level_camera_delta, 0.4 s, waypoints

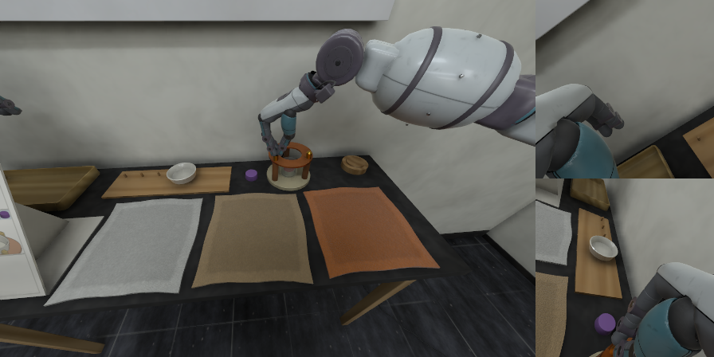R 26 279 435, 1 100 0, -91 1 42, 0, tips 21 50 153, 30 64 155, 6 61 154. L -597 155 346, 0 100 0, 9 0 -100, 119, tips 21 13 152, 30 -130 154, 6 -130 154. Base. Head -5 42. Camera 414, 0 67 74, 100 0 0

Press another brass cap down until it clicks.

R532494503500500500501t501508498i499495498m500500499 L500500500 B500500500
